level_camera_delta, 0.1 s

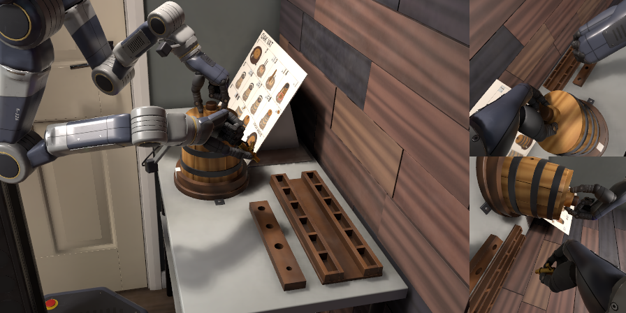R 40 520 932, 89 45 -8, 12 -4 99, 2, tips 16 34 124, 16 58 126, 7 45 63, -11 43 56, -22 42 51. L -44 506 1115, 0 100 -1, -98 0 22, 20, tips 15 -22 124, 15 -70 125, 6 -43 66, -10 -40 58, -21 -40 53. Base. Camera 703, 1 50 87, 100 -3 0

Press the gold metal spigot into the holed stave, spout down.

R471473533497508483498t501512496i502488496m500500501r500500500l500500500 L500500500500500500485t501486497i502513497m500500497r500499498l500499498 B500500500
